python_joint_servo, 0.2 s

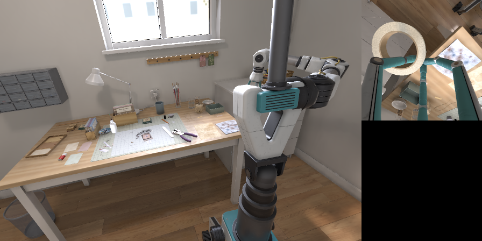R joints 100 61 -80 102 -92 95 116, 556 -272 176, 14 1 -99, -25 97 -2, 6, tips 0 -18 197, 3 5 197, -1 5 196. Torso joints 250. Base. Camera -462 387 617, 88 -12 -45, -18 -98 -8
arm.servo_j([1.740, 1.070, -1.397, 1.783, -1.600, 1.658, 2.028])
arm.gripper.move(0.006)
arm.move_thumb(0.000, -0.018, 0.197)
arm.move_index(0.003, 0.005, 0.197)
arm.move_middle(-0.001, 0.005, 0.196)
torso.move(0.250)
base.move(0.000, 0.000, 0.000)

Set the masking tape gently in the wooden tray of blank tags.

arm.servo_j([1.740, 1.071, -1.397, 1.784, -1.600, 1.658, 2.027])
arm.gripper.move(0.050)
arm.move_thumb(0.001, 0.029, 0.174)
arm.move_index(-0.021, -0.028, 0.176)
arm.move_middle(0.010, -0.028, 0.183)
base.move(-0.005, 0.064, 0.003)
